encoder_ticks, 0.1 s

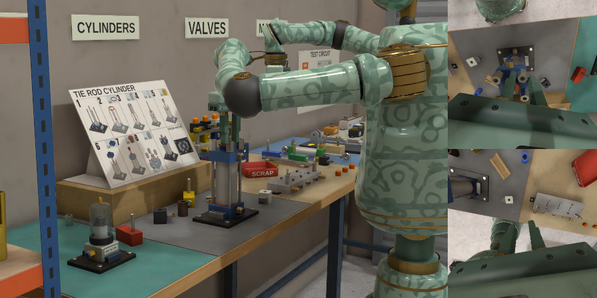R joints 114 47 -99 113 139 -109 88, 420 -201 281, -1 0 -100, 20 -98 0, 25. L joints 85 19 -73 93 129 -132 -92, 470 64 226, 0 1 -100, 53 85 1, 25. Torso joints 384. Base. Camera -17 1530 506, 32 -93 -20, -95 -33 0
3344,2584,918,3336,3629,812,3051,25,3010,2267,1221,3109,3512,544,997,25,384,0,0,2048

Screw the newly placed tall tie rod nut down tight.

3344,2584,918,3336,3629,812,3051,25,3054,2279,1166,3107,3506,622,1249,25,384,0,0,2048
